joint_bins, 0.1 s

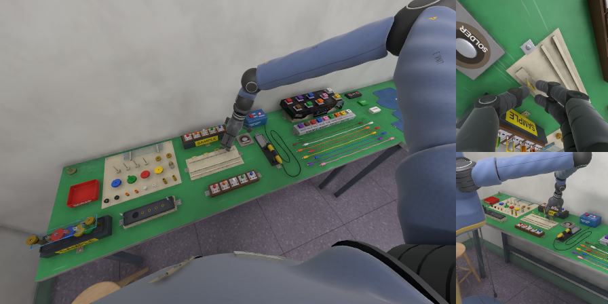R joints 100 31 -122 107 -47 11 10, 702 -53 50, -9 29 -95, -90 39 21, 9, tips 0 -16 177, 15 16 178, -15 15 178. Torso joints 721. Base. Head -5 52. Camera 132 -11 729, 61 -5 -79, -8 -100 0

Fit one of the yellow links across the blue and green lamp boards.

128 128 128 128 128 128 128 2 128 129 128 128 127 128 128 127 128 128 128 128 128 128 128
